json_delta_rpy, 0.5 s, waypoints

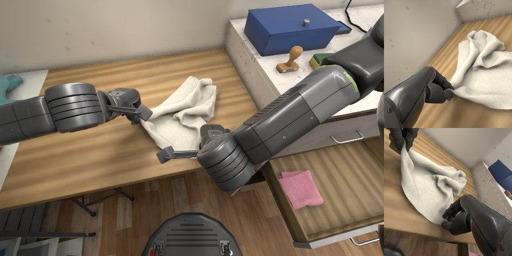R 358 -41 816, 4 0 -100, 100 -3 4, 5, tips 15 34 125, 21 54 126, 4 54 126, -12 51 122, -28 57 109. L 440 161 865, 9 -1 -100, -99 11 -9, 0, tips 13 -40 125, 22 -51 126, 2 -50 126, -13 -47 122, -28 -49 109. Base. Head 0 48. Camera 144 1 1260, 55 0 -84, 0 -100 0

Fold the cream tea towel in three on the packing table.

{"right": {"position": {"x": 4.0, "y": 0.0, "z": -2.0}, "rotation": {"roll": -0.2, "pitch": 0.4, "yaw": 0.6}, "grip": 0.00, "thumb": {"thumb_x": 3.7, "thumb_y": 31.8, "thumb_z": -12.4}, "index": {"index_x": -2.0, "index_y": -18.0, "index_z": -6.5}, "middle": {"middle_x": 0.8, "middle_y": -10.9, "middle_z": -3.9}, "ring": {"ring_x": 0.0, "ring_y": -4.0, "ring_z": -0.8}, "little": {"little_x": -0.1, "little_y": -7.8, "little_z": 0.1}}, "left": {"position": {"x": 0.1, "y": -0.3, "z": -0.1}, "rotation": {"roll": 0.1, "pitch": 0.0, "yaw": 0.0}, "thumb": {"thumb_x": 8.5, "thumb_y": -47.1, "thumb_z": -30.0}, "index": {"index_x": -4.4, "index_y": 27.8, "index_z": -15.0}, "middle": {"middle_x": 3.6, "middle_y": 13.7, "middle_z": -8.4}, "ring": {"ring_x": 0.0, "ring_y": 0.1, "ring_z": 0.0}}, "base": {"forward": -0.1, "left": -0.1, "turn_left": 0.0}}
